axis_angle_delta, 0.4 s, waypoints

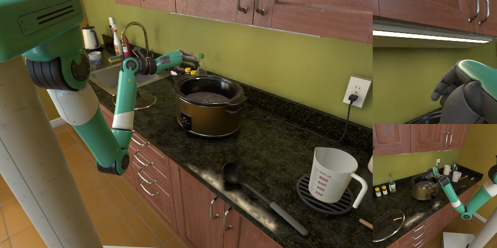R 568 -282 311, 64 -50 -58, -19 -83 52, 50, tips 21 23 153, 30 93 155, 6 93 154. Camera -511 -383 718, 83 10 -55, 8 -100 -6

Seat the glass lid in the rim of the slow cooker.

position: 10.1 12.0 -1.4; rotation: -0.07 0.61 0.79 18.1; gripper: 5.0; thumb: 0.0 0.0 0.0; index: 0.1 0.0 0.0; middle: 0.0 0.0 -0.1
